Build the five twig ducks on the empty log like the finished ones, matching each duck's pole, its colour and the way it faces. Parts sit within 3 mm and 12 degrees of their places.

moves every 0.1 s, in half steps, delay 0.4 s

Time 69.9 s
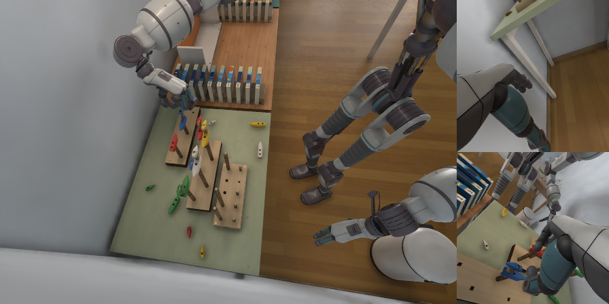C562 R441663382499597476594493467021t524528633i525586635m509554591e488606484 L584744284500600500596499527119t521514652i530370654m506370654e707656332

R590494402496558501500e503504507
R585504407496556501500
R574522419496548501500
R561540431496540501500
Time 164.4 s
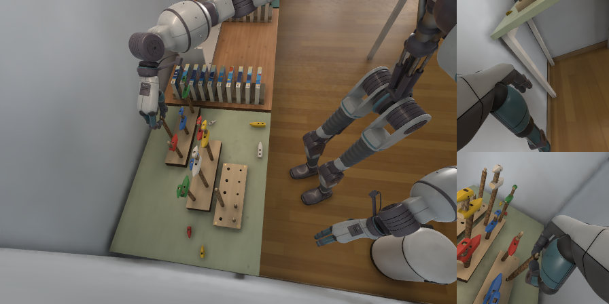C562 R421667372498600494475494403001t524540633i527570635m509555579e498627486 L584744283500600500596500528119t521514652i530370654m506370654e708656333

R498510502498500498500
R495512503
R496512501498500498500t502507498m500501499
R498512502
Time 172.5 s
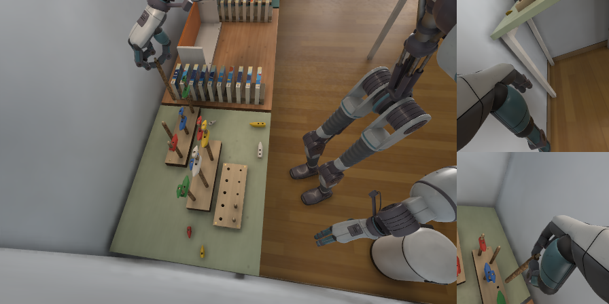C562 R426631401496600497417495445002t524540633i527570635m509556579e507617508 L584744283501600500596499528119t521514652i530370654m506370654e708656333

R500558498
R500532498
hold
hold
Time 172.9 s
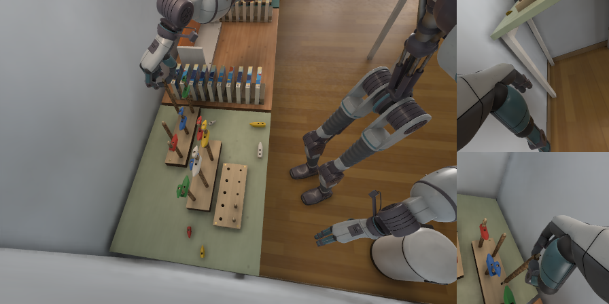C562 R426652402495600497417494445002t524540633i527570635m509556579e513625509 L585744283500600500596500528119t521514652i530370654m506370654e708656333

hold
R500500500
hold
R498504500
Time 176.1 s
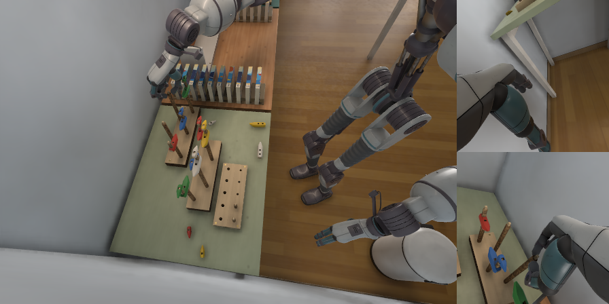C562 R426663401493600497415492447009t524536633i527575635m509556580e517630510 L584744283500600500596500528119t521514652i530370654m506370654e708656333

R640552492505458503500t500501499e551482558
R645582491506458501500
R643602491504458501500t500501500
R643614491502458500500
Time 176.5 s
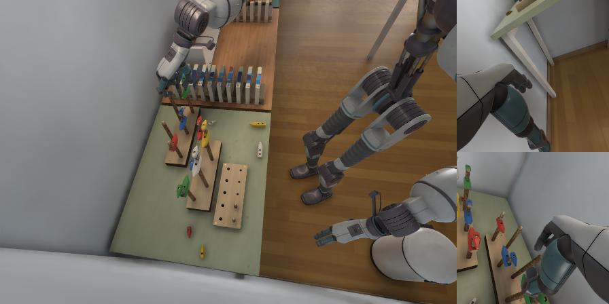C562 R439658400492600498424492436027t524524634i525589635m509554590e520627516 L584744283500600500596500528119t521514652i530370654m506370654e708656333

R644614493504456503500
R644616493503456505500
R640614492501458504500
R624602493502464502500
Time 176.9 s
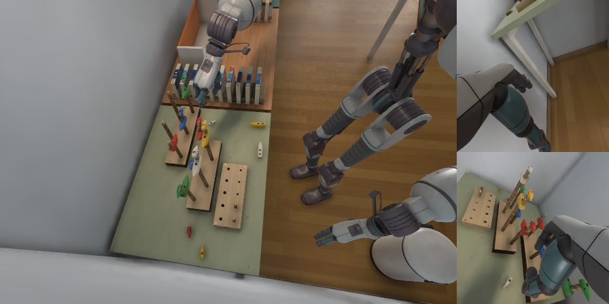C562 R468673399489599499446493416026t524525633i525590635m509554592e531625527 L585744283500600500596500528119t521514652i530370654m506370654e708656333

R601586495502470502500
R564556497500480502500
R531530500500490500500
R508510500
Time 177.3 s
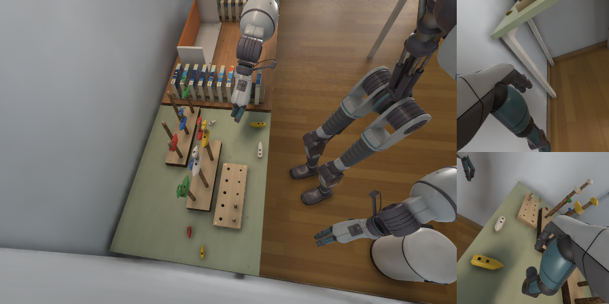C562 R501698397486599497477494403026t524526633i525590635m509554592e544629532 L585744283500600500596500528119t521514652i530370654m506370654e708656333

R502504498
hold
hold
R500510500t500504500i500497500
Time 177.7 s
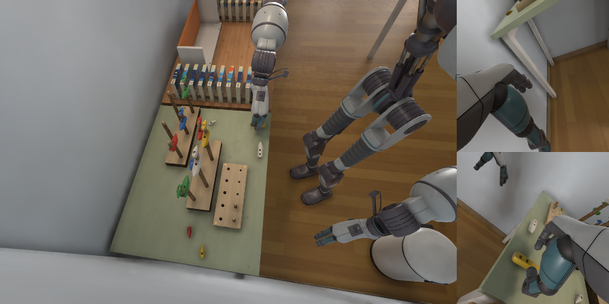C562 R512709396485599496489494401026t524526633i525590635m509554592e547631532 L584744283500600500596500528119t521514652i530370654m506370654e708656333

R500522500t500505500i501495500
R500532500500502498500t500505500
R500532500t500503500i501495500
R500524500t500502500i500495500
R500514502t500502500i500495500
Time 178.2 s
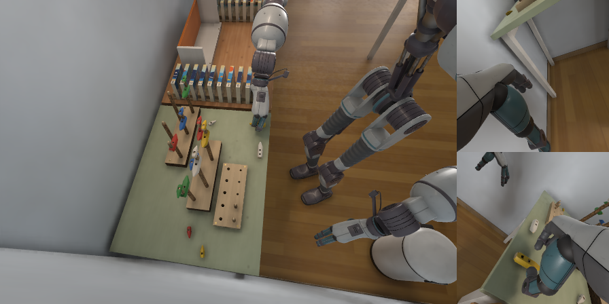C562 R513710396486599496489494401024t524527633i525589635m509554592e547632532 L585744283500600500596500528119t521514652i530370654m506370654e708656333

R500506502t500502500i500495500
Rt500503500i501495500
Rt500503500i501495500
Rt500504499i501495500
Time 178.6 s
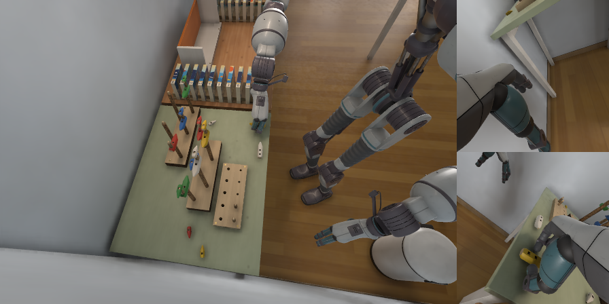C562 R513715396486599496488494401017t524531634i526583635m509554592e548634531 L585744283500600500596499528119t521514652i530370654m506370654e708656333

Ri500495500
Rt500500499i500499499
Rt500502499i500497498m500500498
R500494500t501506498i501494497m500499496
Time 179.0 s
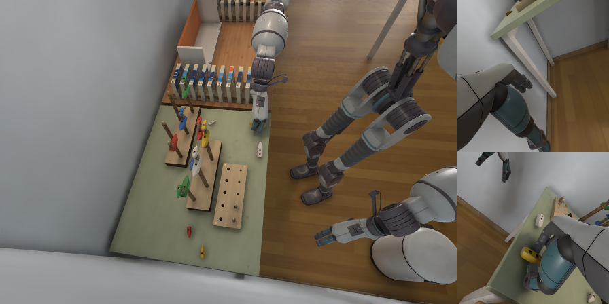C562 R513716396486599496488494401010t524535634i527577635m509554592e548634531 L585744283500600500596500528119t521514652i530370654m506370654e708656333

R500484500t501508497i501493497
R496458497t501509497i502492497m500500496
R490432498500504500500i501492497m500500496e484474509
R467408491500518500500m500500496e481480502
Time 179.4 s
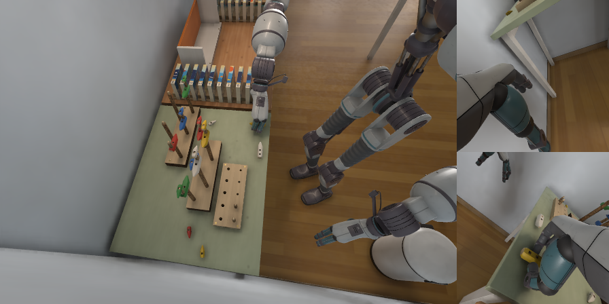C562 R513716396486599496488494401009t524535633i527575635m509554592e548634531 L585744283500600500596500528119t521514652i530370654m506370654e708656333

R438398483500532500500m500500496
R406390472500550500500m500500496
R380390467502562500500
R367388464502570500500m500501497
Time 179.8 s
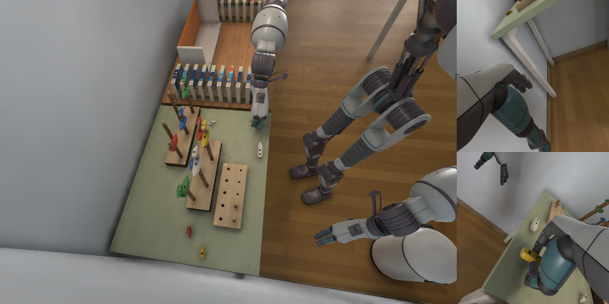C562 R511706396486599496486494401006t524537633i527574635m509553586e545630532 L585744283500600500596500528119t521514652i530370654m506370654e708656333

R363390463500572502500
R363396461500572502500
R363406461502572502500m500501498e407542360
R361430461504572503500e406530352
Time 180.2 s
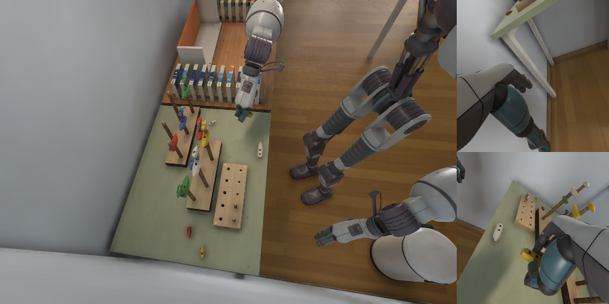C562 R491683391486599502451495413006t524537633i527574635m509553582e537639521 L585744283500600500596500528119t521514652i530370654m506370654e708656333

R361456461504572503500e416520352
R361482461504572503500e429514352
R365494464504572503500e438502356
R378506466504564503500e449494371
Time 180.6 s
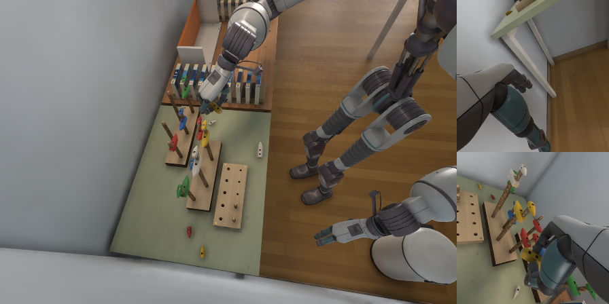C562 R466665385488599507418494443007t524537633i527574635m509555580e525647502 L585744283501600500596499528119t521514652i530370654m506370654e708656333

R398508471504554503500e459488391
R432512482501536504500
R465508491501518504500
R488506498
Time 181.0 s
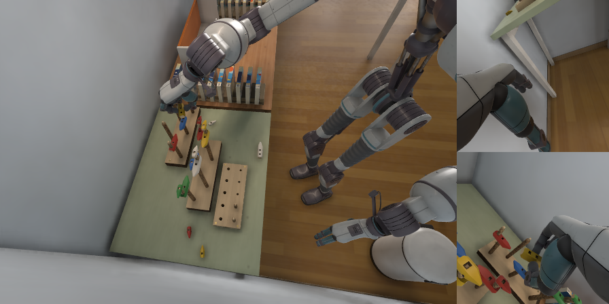C562 R435659377495599513400495496007t524537633i527574635m509555579e507649466 L584744283501600500596499528119t521514652i530370654m506370654e708656333

R496500499502502502500
R500502500
hold
hold
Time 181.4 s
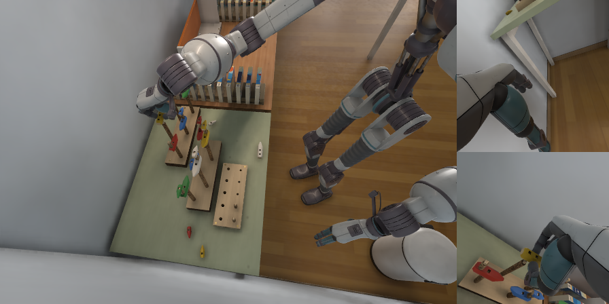C562 R422661374497599514402494518007t524537633i527574635m509555579e503647455 L584744283501600500596499528119t521514652i530370654m506370654e708656333

hold
R500502500
R500508500
R500512500500502500500
